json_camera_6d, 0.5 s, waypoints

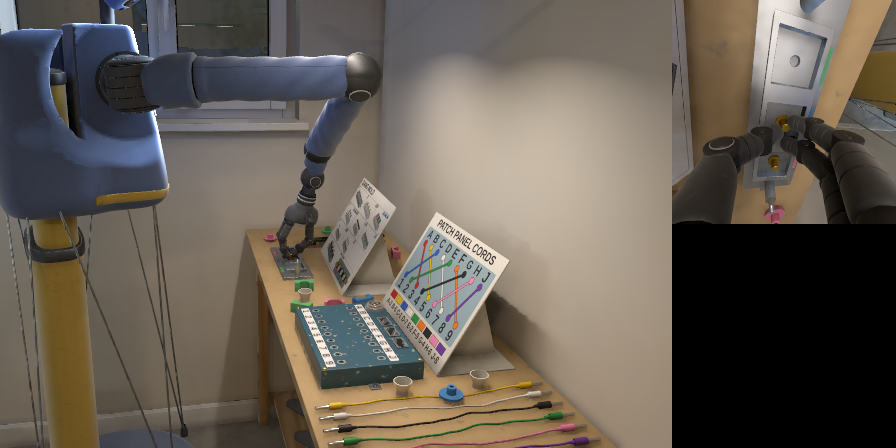R -149 90 2121, -28 90 33, -91 -13 -40, 0, tips 0 -12 176, 15 14 178, -15 6 176. Base. Camera 1566, 2 -96 -27
{"arm": {"position": [-0.149, 0.090, 2.121], "rotation": [0.318, 0.417, -0.851, -0.905, -0.134, -0.404], "gripper": 0.000, "thumb": [0.000, -0.012, 0.176], "index": [0.015, 0.014, 0.178], "middle": [-0.015, 0.006, 0.176]}, "base": [0.000, 0.000, 0.000]}

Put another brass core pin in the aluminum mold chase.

{"arm": {"position": [-0.150, 0.095, 2.121], "rotation": [0.317, 0.419, -0.851, -0.905, -0.136, -0.404], "gripper": 0.000, "thumb": [0.000, -0.007, 0.174], "index": [0.015, 0.004, 0.174], "middle": [-0.015, 0.006, 0.175]}, "base": [0.000, 0.000, 0.000]}
